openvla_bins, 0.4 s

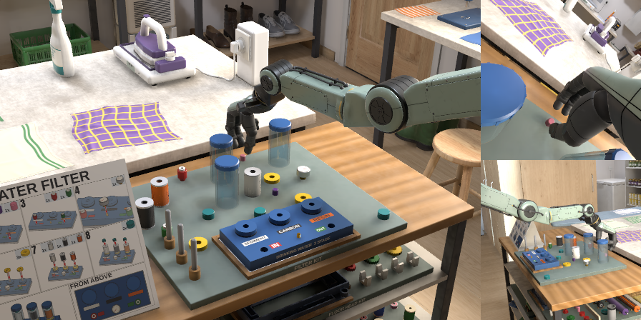R 7 -41 1820, 0 87 49, -53 -42 74, 26, tips 19 34 148, 31 79 150, 8 79 150, -13 48 80. Base. Camera 927, 0 -87 -49

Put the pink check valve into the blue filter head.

129 143 134 128 128 128 46 128 132 127 128 126 128 128 126 128 128 128 127 128 128 128
